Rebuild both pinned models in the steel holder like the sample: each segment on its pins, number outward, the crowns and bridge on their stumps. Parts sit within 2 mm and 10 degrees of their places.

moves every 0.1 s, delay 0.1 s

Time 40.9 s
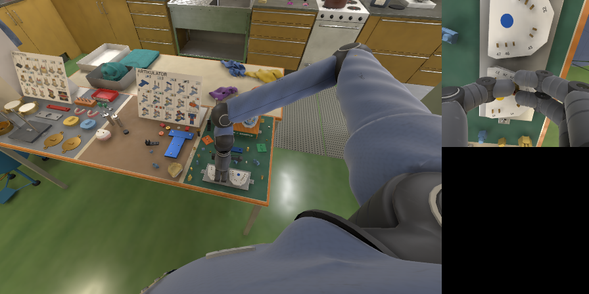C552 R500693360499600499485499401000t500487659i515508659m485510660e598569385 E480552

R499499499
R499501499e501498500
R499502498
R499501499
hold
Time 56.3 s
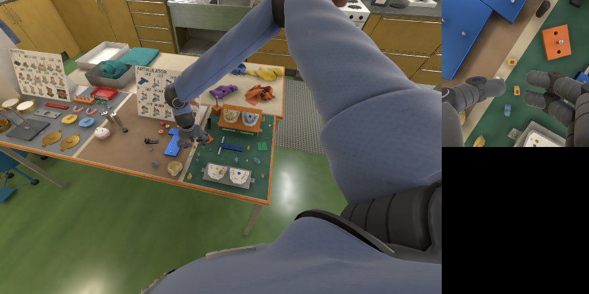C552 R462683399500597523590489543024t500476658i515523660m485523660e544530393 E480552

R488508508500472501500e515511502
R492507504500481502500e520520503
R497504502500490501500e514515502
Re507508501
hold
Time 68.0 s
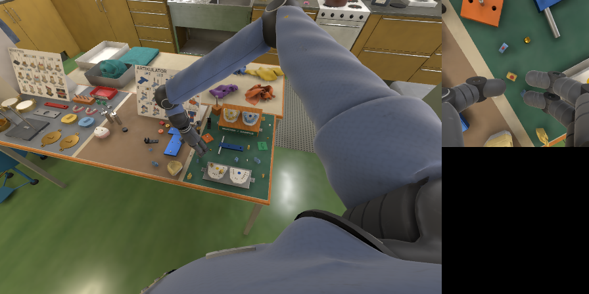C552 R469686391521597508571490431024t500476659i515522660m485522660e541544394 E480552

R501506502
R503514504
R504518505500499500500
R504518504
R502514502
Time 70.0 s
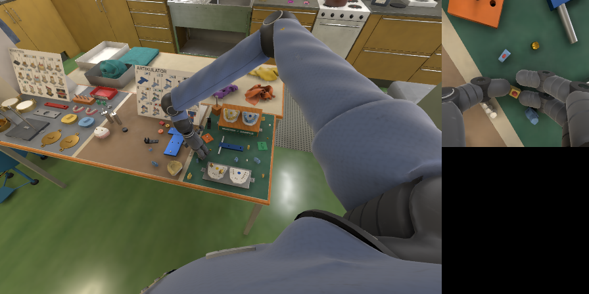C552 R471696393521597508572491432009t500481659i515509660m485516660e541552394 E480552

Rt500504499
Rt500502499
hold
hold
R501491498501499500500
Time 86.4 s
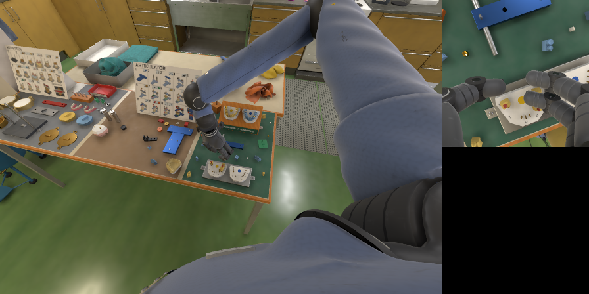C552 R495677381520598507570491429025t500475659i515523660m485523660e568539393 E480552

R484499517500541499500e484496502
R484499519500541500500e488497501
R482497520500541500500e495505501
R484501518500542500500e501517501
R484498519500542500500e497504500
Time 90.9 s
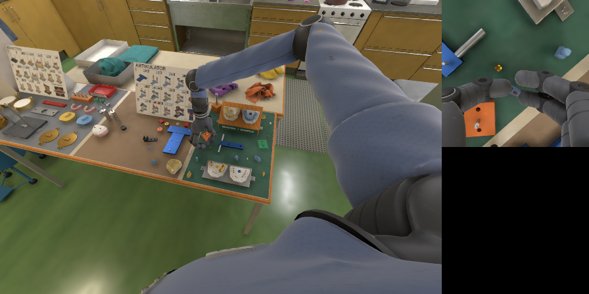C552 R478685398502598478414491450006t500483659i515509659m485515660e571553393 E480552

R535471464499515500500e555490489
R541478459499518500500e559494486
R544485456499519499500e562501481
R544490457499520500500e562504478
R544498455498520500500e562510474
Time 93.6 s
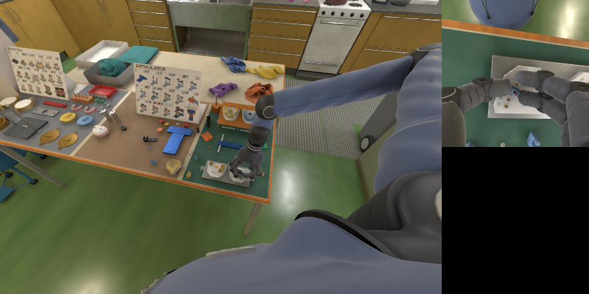C552 R524686352484597480402487518006t500483659i515509659m485515660e637561364 E480552

R500499499
R499499498
hold
R499500498
hold
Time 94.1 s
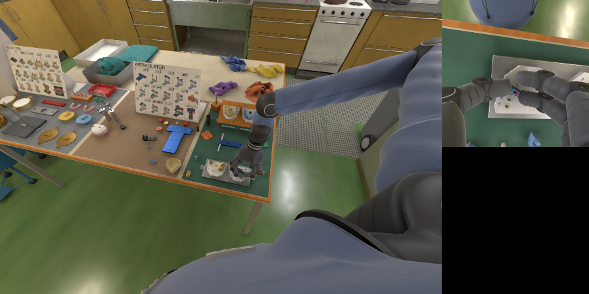C552 R524683352484597480402487518006t500483659i515509659m485515660e637557365 E480552

R499500499
R499501499
R500502499
R500501499
hold
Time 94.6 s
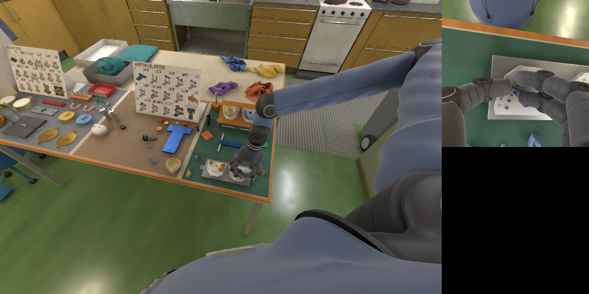C552 R524685352484597480402487518006t500483659i515509659m485515660e636558365 E480552

hold
Rt500502499m500498499
Rt500500499m500499500
Rt500498500i500502500m500502500
Rt500497500i500503500m500503500
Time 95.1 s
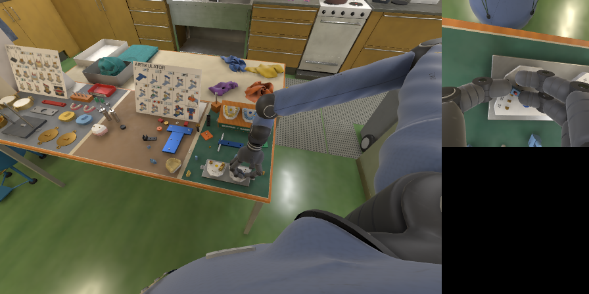C552 R524685352484597480402487518007t500483659i515509659m485516661e636558365 E480552

Rt500496500i500505500m500504500
Rt500496500i500508501m500504500
Rt500498500i500508501m500502500
hold
hold
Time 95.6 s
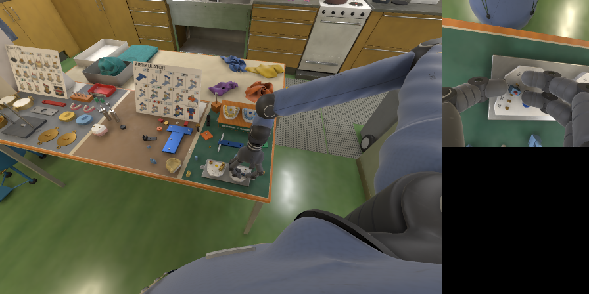C552 R524685352484597480402487518018t500478659i515519660m485520661e636558365 E480552

hold
R499495499
R499488499
R502484503500496499500t500502500i500499501m500498500
R508485511501488499500
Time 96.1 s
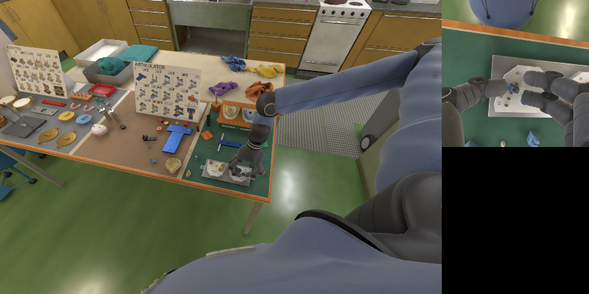C552 R525681352484597480402487515018t500479659i515519660m485520660e637556365 E480552

R514489522503479499500i500499500
R520493533504470498500e494486505
R524495540505464497500
R526497543505462498500
R527497544506460499500e495488504
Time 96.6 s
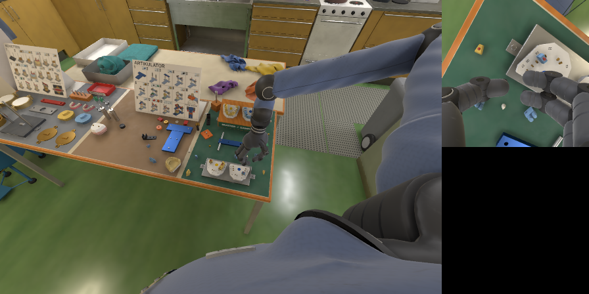C552 R536675371497598481409490460016t500480659i515518660m485518660e635548366 E480552

R528499545507460499500
R527499545507461500500
R526500544506461501500e505494496
R526499544506462502500e507493494
R525499543506463502500
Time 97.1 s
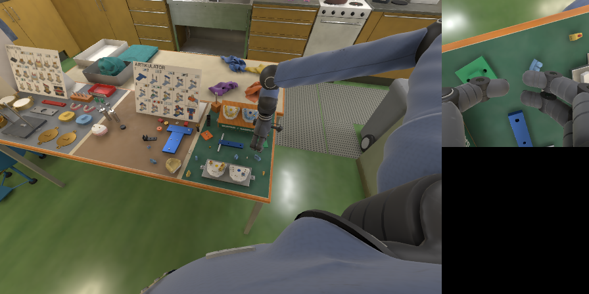C552 R551677396504600492460494408016t500480659i515518660m485518660e636545365 E480552

R525498542505463503500
R524499541504464503500
R522499539504467503500e508497493
R516499530503475503500e505497496
R510498519502484502500
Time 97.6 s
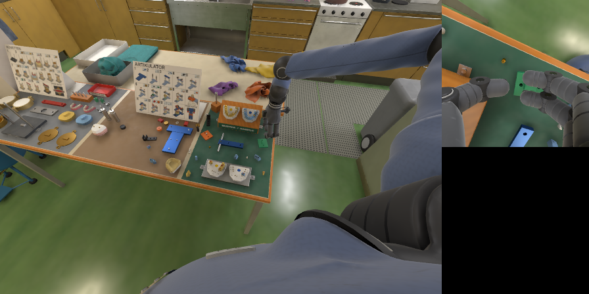C552 R563678417501600498521498402016t500480659i515518660m485518660e640543361 E480552

R505497508502492501500
R501500500
hold
hold
R503508500500501500500
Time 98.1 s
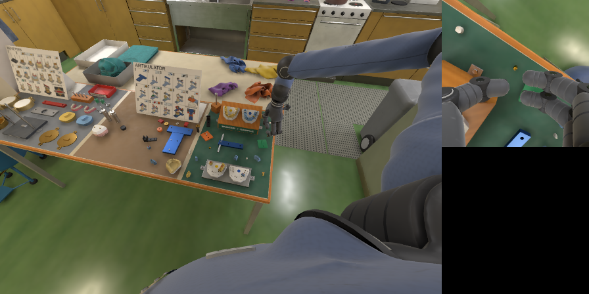C552 R564679419500600500528500404016t500480659i515518660m485518660e641544361 E480552

R507517501500502500500
R509523501500503500500
R508523501
R505518500501501500500
R502512499
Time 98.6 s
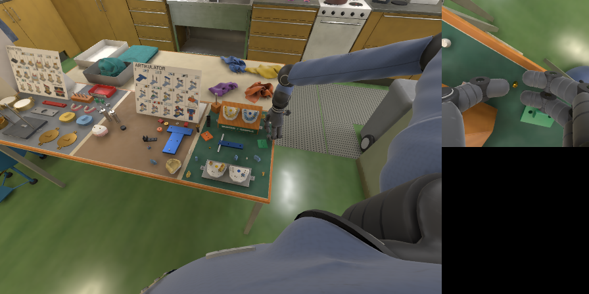C552 R568691420500600499525499403016t500480659i515518660m485518660e640549361 E480552

R500505499
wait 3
R499499499
hold
hold
Rm500501500
hold
Rt500504500i500496500m500496500
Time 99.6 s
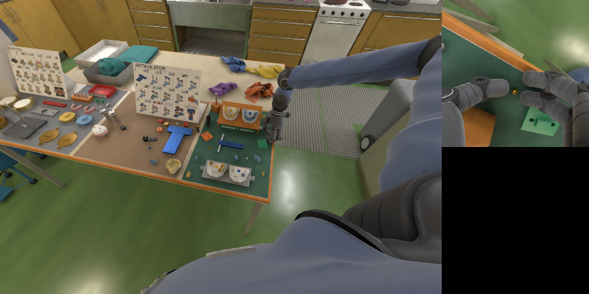C552 R568692421500600500525500403015t500480659i515518660m485518660e640550362 E480552

Rt500505500i500495500m500495500
Ri500495500m500495500
Rt500504500i500495500m500495500
Rt500503500i500495500m500495500
Rt500504500i500495500m500495500
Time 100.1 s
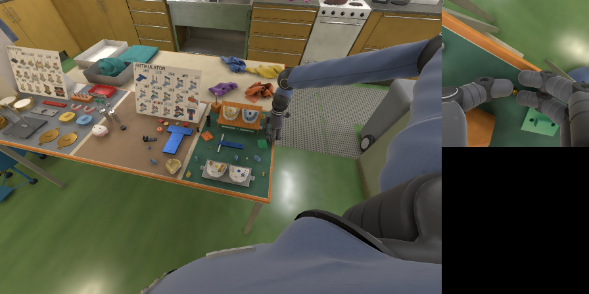C552 R568692421500600500524500403002t500487659i515511660m485511660e640550362 E480552

Rt500504500i500495500m500496500
Rt500499500i500501500m500499500
Rt500500499i500501500m500499499
hold
Rt500502499i500499500m500498499
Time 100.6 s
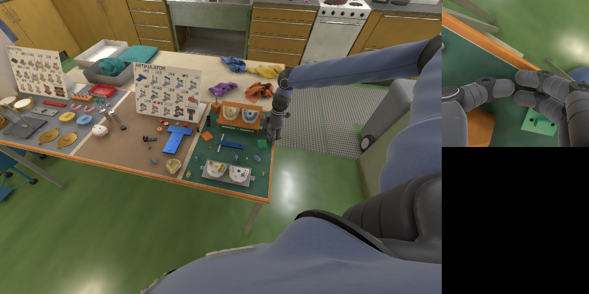C552 R568692420500600500525500403000t500488659i515509660m485510660e640550362 E480552

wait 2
R499491497
R497484495500501500500e502493499
R493479489500502500500
R488477482500502500500
R484478474500503500500
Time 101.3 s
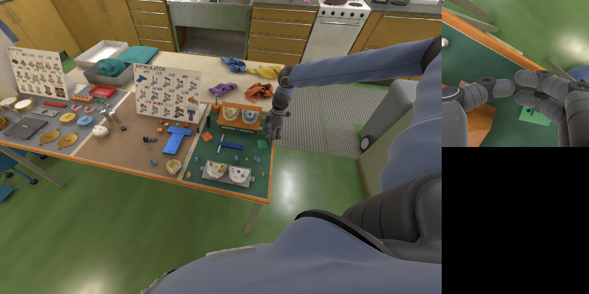C552 R566688417500600500523500403000t500488659i515508660m485510660e642548360 E480552

R480479468500504500500
R477483462499504499500
R474486458499504500500e498497502
R470490454499505500500e496497504
R468494449499506500500
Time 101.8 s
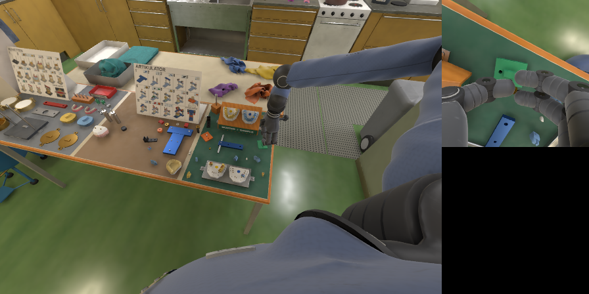C552 R554681398500600501515501401000t500488659i515508660m485510660e643549359 E480552

R467497446499506500500e486498512
R466497445499506500500e486504513
R465497445500506501500e481503515
R466499444499506501500e477506517
R469498450499506500500
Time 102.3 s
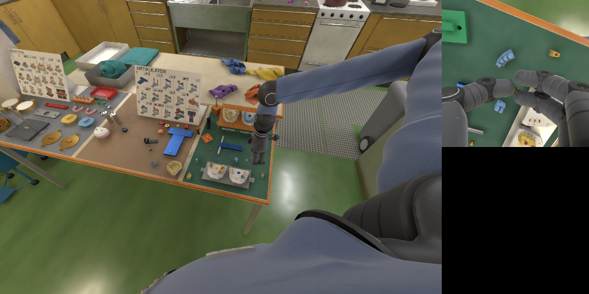C552 R537679369500600501504501400000t500488659i515508660m485510660e632548368 E480552

R474499457499505500500
R483505471499503500500
R491511485
R497508493
hold
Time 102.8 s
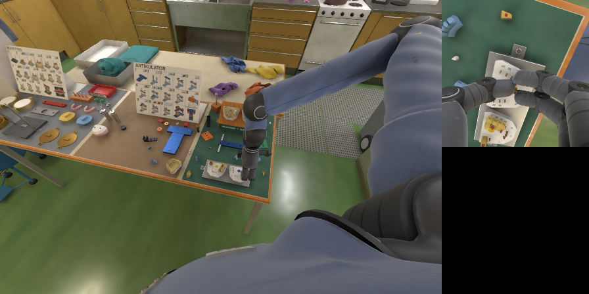C552 R527680354500600501498501400000t500488659i515508660m485510660e622550375 E480552

hold
hold
hold
hold
R499502500500501500500
R499506500
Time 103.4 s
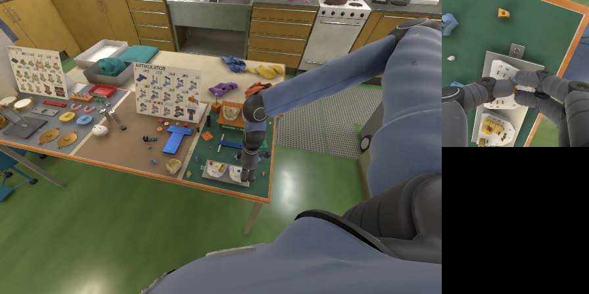C552 R527680353500600500497500400000t500488659i515508660m485510660e622551375 E480552

R499505500
R499502499
R499501499
hold
R500501499
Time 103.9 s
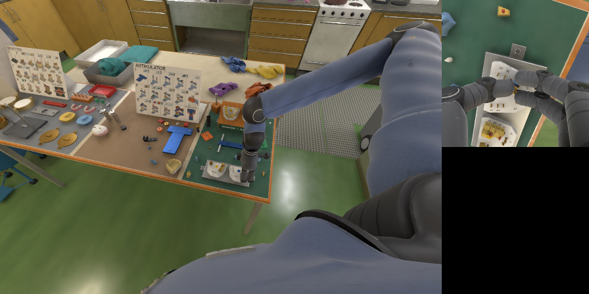C552 R527683354500600500497500400000t500488659i515508660m485510660e622552375 E480552

R500502498
hold
R499499499
hold
hold
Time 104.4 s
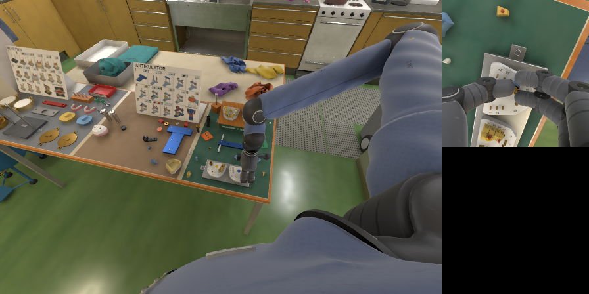C552 R527683354500600500497500400000t500488659i515508660m485510660e622553375 E480552

hold
Rt500501500
Rm500499500
Rt500499500i500501500m500501500
Rt500498500i500503500m500503500
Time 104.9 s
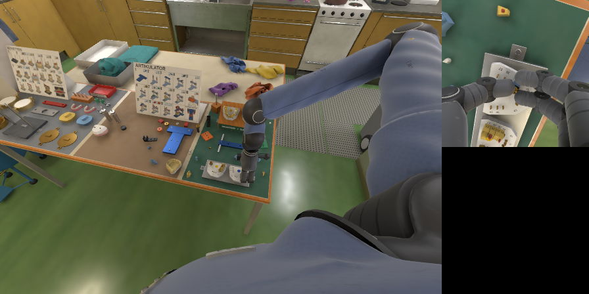C552 R527683354500600500497500400000t500488659i515508660m485510661e622553375 E480552

Rt500496500i500504500m500504500
Rt500495500i500508500m500507500
hold
hold
hold
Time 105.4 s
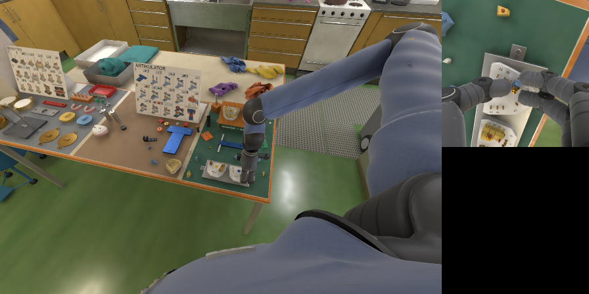C552 R527683354500600500497500400012t500482659i515516660m485517661e622553375 E480552

hold
R499498499
R499492499e503493498
R499486499500499500500t500496499i500503500m500503499
R498483503500493499500t500494499i500506500m500505499
R498484507499486498500t500495500i500505500m500505500
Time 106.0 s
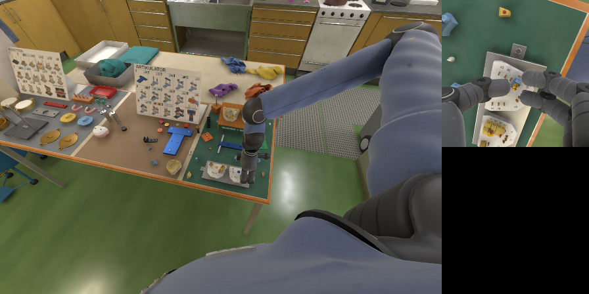C552 R527682354500600500499500400016t500480658i515519660m485519660e622551375 E480552

R495480513499477497500
R494478517499470495500e485481508
R493480520500465494500
R492483521501463494500e479483510
R492489521502463494500e478486510
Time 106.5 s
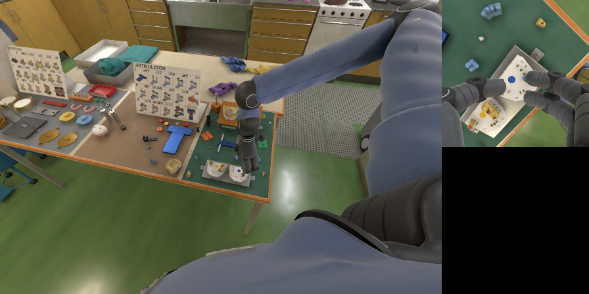C552 R525669363507600501549497413024t500476659i515523660m485523660e613539379 E480552

R492498521502463495500e478493510
R492508520503463495500e480500509
R491514521504463496500e482505508
R492522518504465496500e487513506
R493522517505468497500e492514504
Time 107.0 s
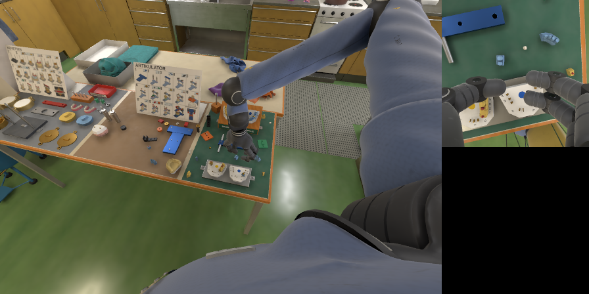C552 R521673376512599512593493465024t500476659i515523660m485523660e602539385 E480552

R495520511504476498500e498514502
R496513508504484499500
R498508503502492500500
hold
R500498498501500501500
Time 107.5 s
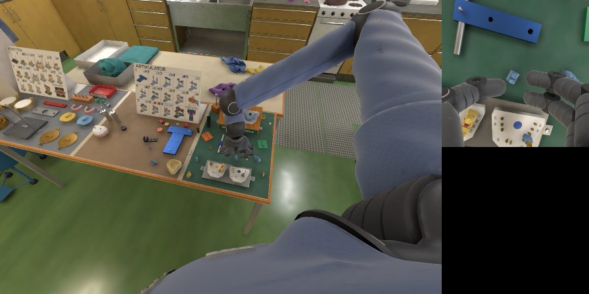C552 R519682381510598520599490497024t500476659i515523660m485523660e600545385 E480552

R500498498
hold
R499500499
R500506502500501500500
R500513505500503500500
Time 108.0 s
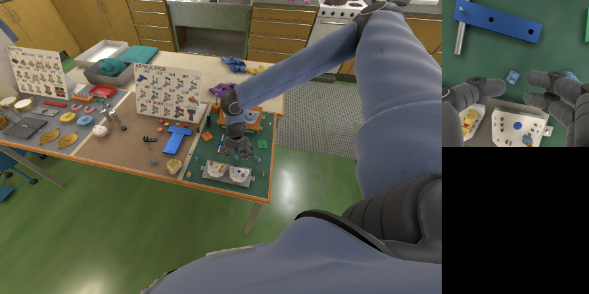C552 R518683381509597520600491497024t500476659i515523660m485523660e600546385 E480552

R501517506500504500500
R500518506500503500500
R500515503
R500509500501501500500
R500503498
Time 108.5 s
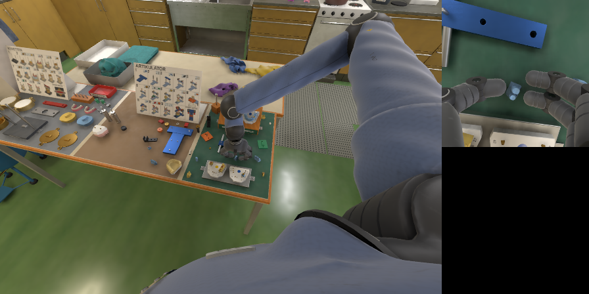C552 R519692384511598519599491492024t500476659i515523660m485523660e599551386 E480552

R499500498
hold
Rt500506500i500496500m500496500
Ri500495500m500495500
Rt500505500i500495500m500495500
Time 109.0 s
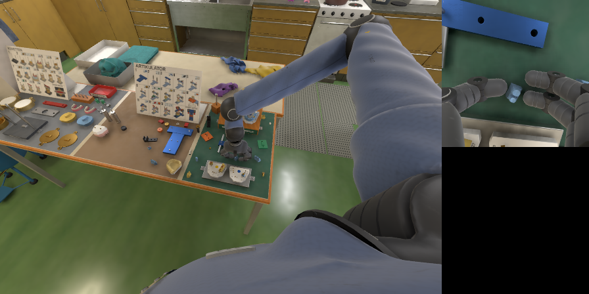C552 R519693384511597520599491491017t500480659i515520660m485520660e599552386 E480552

Rt500503500i500495500m500495500
Rt500503500i500495500m500495500
Rt500503500i500495500m500495500
Rt500498500i500495500m500500499
Ri500495500m500500499
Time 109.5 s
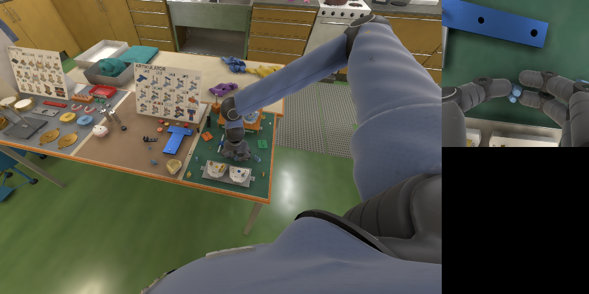C552 R519692384511597520599491492009t500483659i515512660m485515661e599552386 E480552

Ri500495500
Rt500501499i500500499
Rt500504498i500500499m500498499
Rt500505498i500500499m500497499
hold
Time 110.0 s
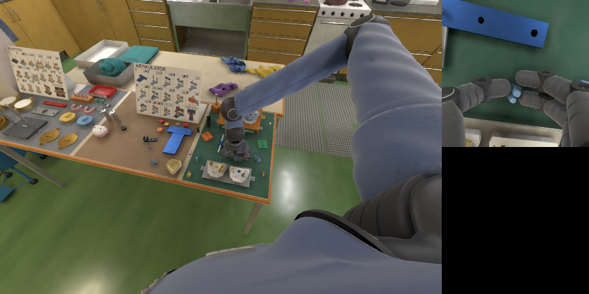C552 R519693384511597520599491491007t500483658i515510659m485516660e599552386 E480552

hold
R500488496i500499500m500496499e504492499
R502476491e507484497
R507465478500499500500e514481495
R512463463500498500500e517482493
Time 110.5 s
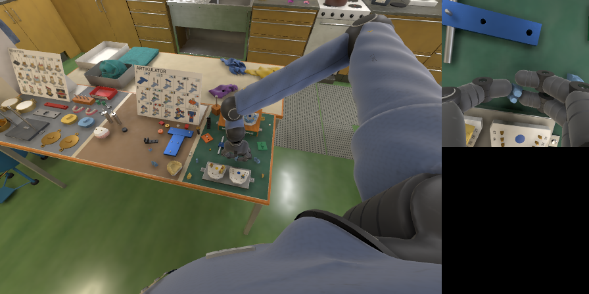C552 R520687380510597520599491492006t500484658i515509659m485516660e602549385 E480552

R516473453500497500500e515489493
R515486452499497499500e508496496
R512502464e503507499
R506509481499499499500e501510500
R502508492
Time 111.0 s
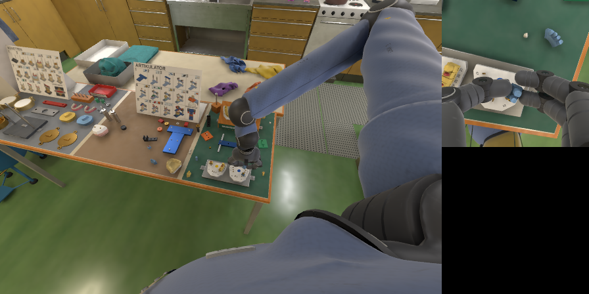C552 R527679361509597521600491496006t500484658i515509659m485516660e604544384 E480552

R500503496
hold
hold
hold
hold
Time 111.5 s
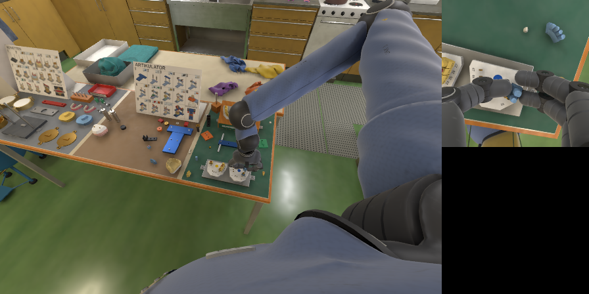C552 R527678360510598520600491497006t500484658i515509659m485516660e604544384 E480552

R499501499499499498500
R500504499498498496500
R499508499498498496500
R499511499
R500509498
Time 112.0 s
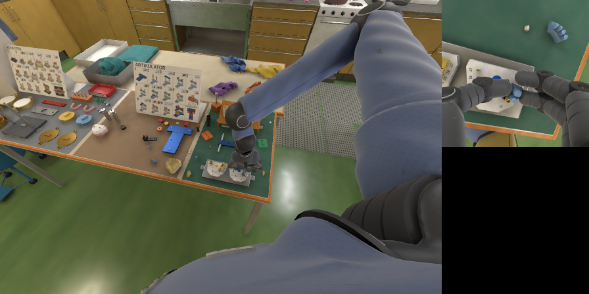C552 R528682360514597518599486499006t500484658i515509659m485516660e600546386 E480552

R500506498
R499502498
hold
R499499498
R499500498
